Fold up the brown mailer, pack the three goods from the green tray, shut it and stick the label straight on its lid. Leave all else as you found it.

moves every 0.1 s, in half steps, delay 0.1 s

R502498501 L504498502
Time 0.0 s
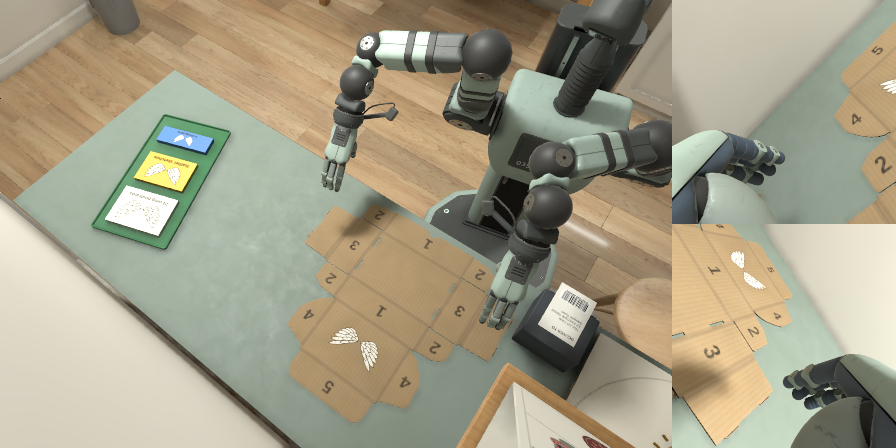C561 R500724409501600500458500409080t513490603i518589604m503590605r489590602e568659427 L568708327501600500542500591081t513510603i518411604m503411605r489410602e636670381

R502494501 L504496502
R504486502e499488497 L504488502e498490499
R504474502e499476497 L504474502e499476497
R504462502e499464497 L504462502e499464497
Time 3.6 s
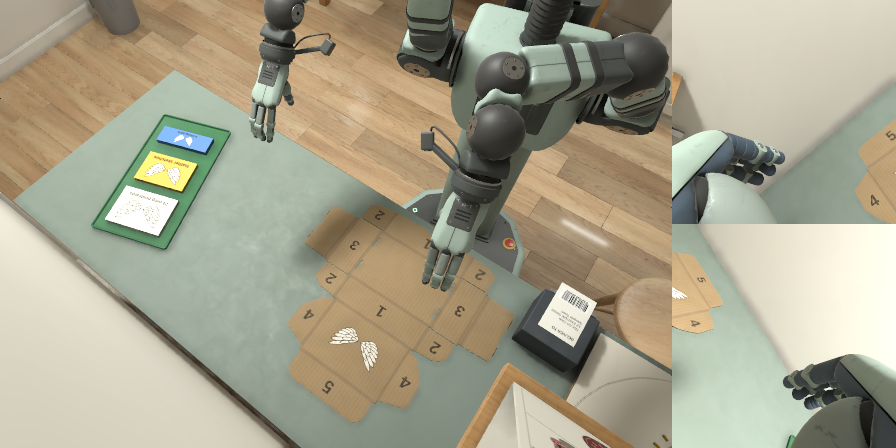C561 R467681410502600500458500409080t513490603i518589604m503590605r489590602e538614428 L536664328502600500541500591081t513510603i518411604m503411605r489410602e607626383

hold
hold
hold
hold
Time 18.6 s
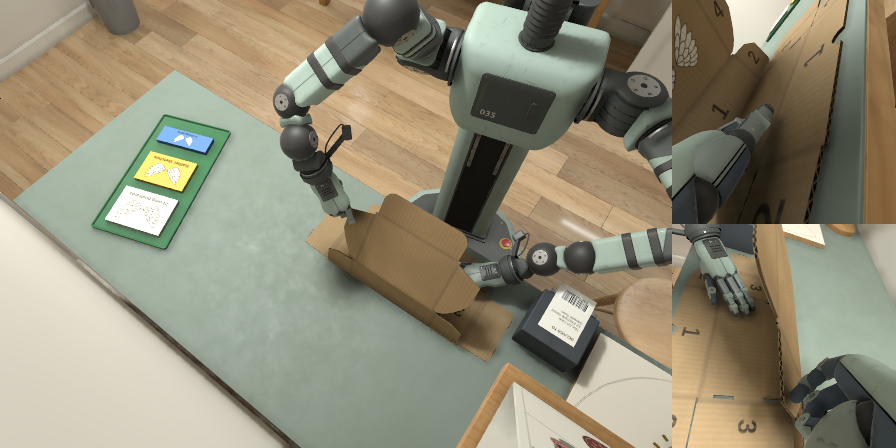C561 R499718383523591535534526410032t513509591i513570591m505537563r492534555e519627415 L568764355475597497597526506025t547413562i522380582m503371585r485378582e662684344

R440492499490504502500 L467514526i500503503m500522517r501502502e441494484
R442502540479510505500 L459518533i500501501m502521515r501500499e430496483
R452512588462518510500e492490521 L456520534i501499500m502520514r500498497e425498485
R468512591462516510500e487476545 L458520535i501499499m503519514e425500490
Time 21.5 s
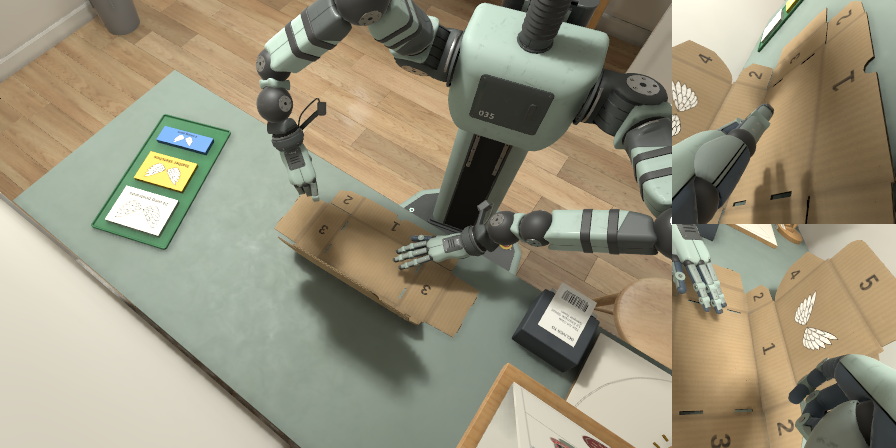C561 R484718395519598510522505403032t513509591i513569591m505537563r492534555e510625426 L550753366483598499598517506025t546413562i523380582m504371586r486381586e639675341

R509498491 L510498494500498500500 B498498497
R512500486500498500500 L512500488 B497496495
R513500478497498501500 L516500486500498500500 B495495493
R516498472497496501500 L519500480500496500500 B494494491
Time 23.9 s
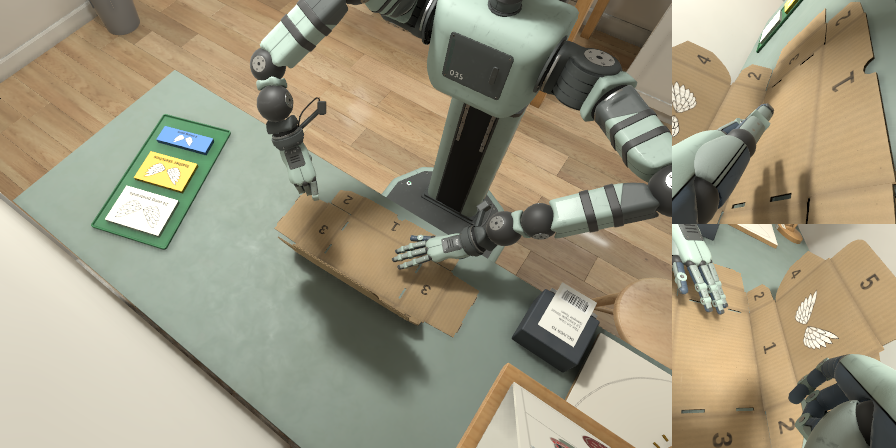C561 R483718396519598510522506403032t513509591i513569591m505537563r492534555e507632449 L549753367483599499598517506025t546413562i523380582m504371586r486381586e643675362

hold
R551518501486510506500 L484498488500518500500
R599538502471522514500e588468490 L468496475500536500500
R619544503463526520500e575466506 L464492469499542502500
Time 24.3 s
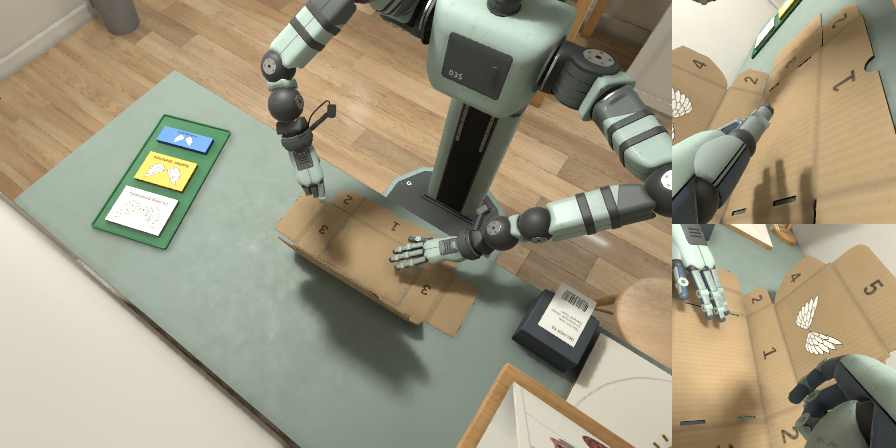C561 R490721395516599502517499401032t513509591i513569591m505537563r492534555e511631448 L547753365483599500599517497025t546413562i523380582m504371586r486381586e642675362

R617546507466526519500e539476512 L464492469499542502500
R610556512473520514500e506498501 L459494471500542500500
R604564516479514510500e486522479 L455496469500542500500
R597572517e486542460 L457496470500542500500
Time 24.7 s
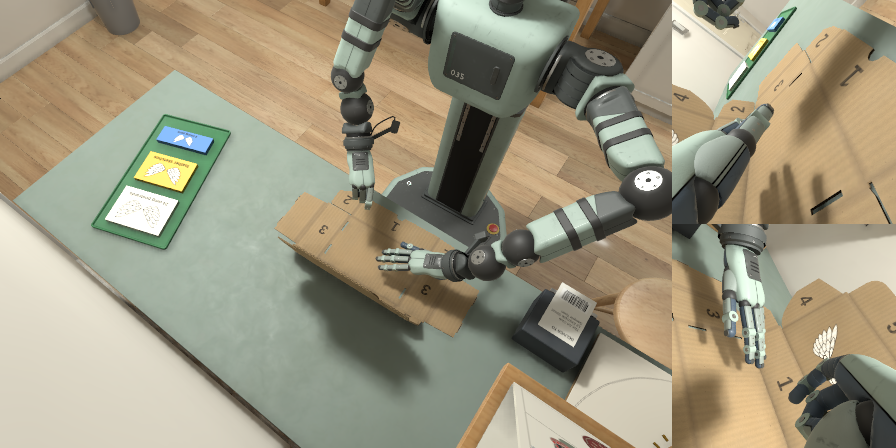C561 R515732395502598479501479402032t513509591i513569591m505537563r492534555e521626449 L539752358484598506593517466025t546413562i523380582m504371586r486381586e629674360

R590570518e486554451 L462496472500538500500
R556544512e489538468 L479496483500524500500
R521514506497500501500e494518486
hold
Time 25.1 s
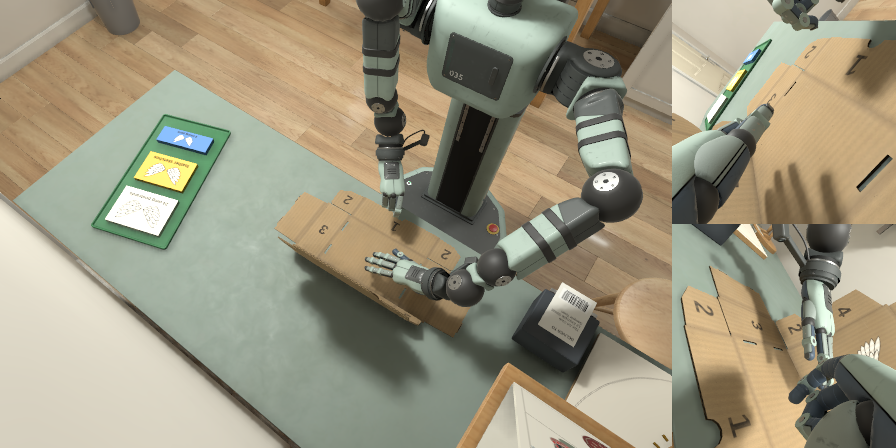C561 R529744396500597476500476403032t513509591i513569591m505537563r492534555e519634441 L532751353485598510582518446025t546413562i523380582m504371586r486381586e615675360

R500498504500500500500
hold
L499500502
hold
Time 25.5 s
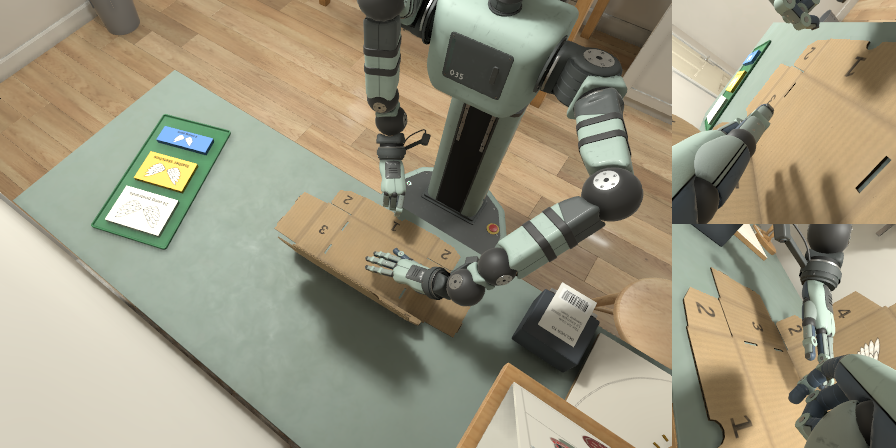C561 R530744397500597476500476403032t513509591i513569591m505537563r492534555e519635441 L532751353485598510583518446025t546413562i523380582m504371586r486381586e614675360

hold
R499498502 L500498504
R496498503 L499498506
hold
hold
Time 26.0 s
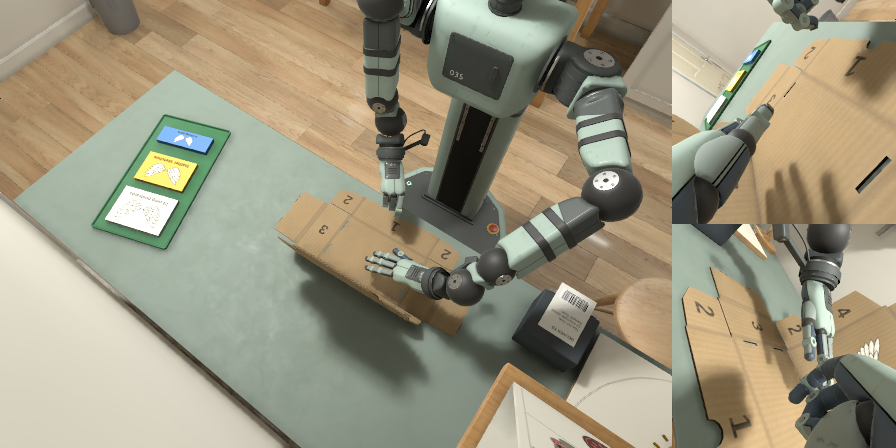C561 R529744396500597476500476403032t513509591i513569591m505537563r492534555e518635441 L532751353485598510583518447025t546413562i523380582m504371586r486381586e614675360

hold
R504516502 L500528500
R505534503e472540480 L500558500
R504544502e454550480 L502562501
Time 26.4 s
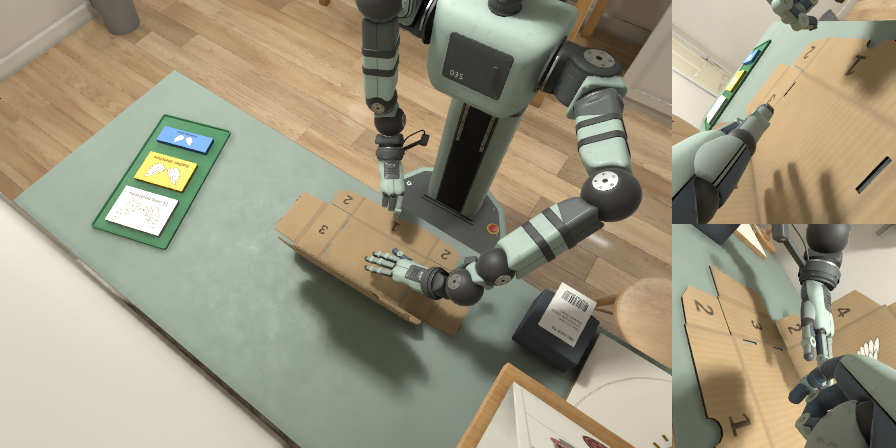C561 R529745397500597476500476403032t513509591i513569591m505537563r492534555e518636440 L532753353485598510583518447025t546413562i523380582m504371586r486381586e614676360

R502540501e462548481 L499548502
R501532503e481540484 L500542504
R502522501 L504544506m499500500r499499498
R496514494 L504538506r499503503
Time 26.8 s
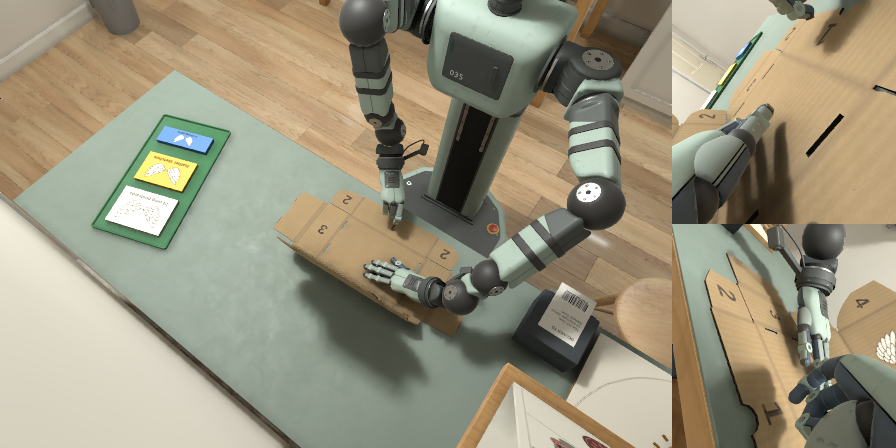C561 R530754397500597476500476403032t513509591i513569591m505537563r492534555e511645436 L531763353483598510582520447027t546413562i523378580m504368582r486377581e612683361

R488506488 L502530505i500503503m500504505r499503504
R485502486 L502526505497500487500i501503504m500505506r499504504
R485500486t499501500 Li501504505m500505507r499504504
R489500490 Li501505506m500506508r499505505
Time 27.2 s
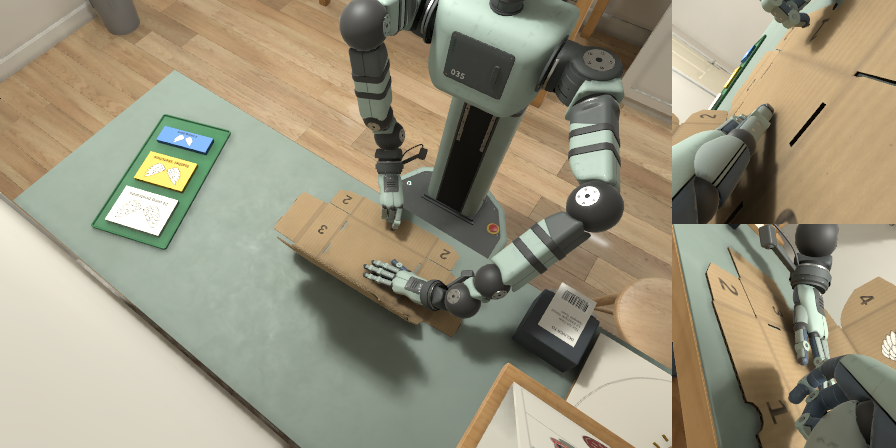C561 R529755395500597476500476403032t514509591i513569591m505537563r492534555e510647435 L531765353479597511581523447030t546413562i522375575m504365578r485374577e612686361

Li501506508m500507509r499506505
Li501506508m500510511r499506506
Rt498501500 Li501507509m500510511r499507506
Lm500510512r499508508
